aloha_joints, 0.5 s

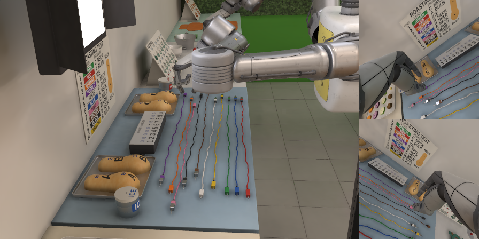R joints 6 134 -24 134 76 -22 58, 498 -459 346, 0 0 -100, 100 0 0, 12, tips 15 31 134, 16 70 135, 7 47 80, -11 44 72. L joints 84 41 -74 130 55 -97 104, 562 4 303, 0 0 -100, -100 0 0, 12, tips 15 -31 134, 16 -71 135, 7 -47 80, -11 -44 71. Torso joints 807. Base. Camera 403 1351 801, 13 -90 -41, -99 -12 -5
[1.474, 0.722, -1.290, 2.263, 0.952, -1.688, 1.809, 0.11, 0.015, -0.031, 0.134, 0.016, -0.071, 0.135, 0.007, -0.047, 0.080, -0.011, -0.044, 0.071, 0.108, 2.331, -0.413, 2.339, 1.335, -0.392, 1.020, 0.11, 0.015, 0.031, 0.134, 0.016, 0.070, 0.135, 0.007, 0.047, 0.080, -0.011, 0.044, 0.072, 0.807, 0.000, 0.000, 0.000]

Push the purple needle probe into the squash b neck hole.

[1.475, 0.726, -1.287, 2.278, 0.953, -1.696, 1.819, 0.11, 0.015, -0.031, 0.134, 0.017, -0.071, 0.135, 0.007, -0.047, 0.081, -0.011, -0.043, 0.071, 0.134, 2.343, -0.440, 2.352, 1.328, -0.384, 1.028, 0.12, 0.015, 0.031, 0.134, 0.016, 0.070, 0.135, 0.007, 0.047, 0.079, -0.011, 0.044, 0.072, 0.807, 0.054, -0.016, 0.006]
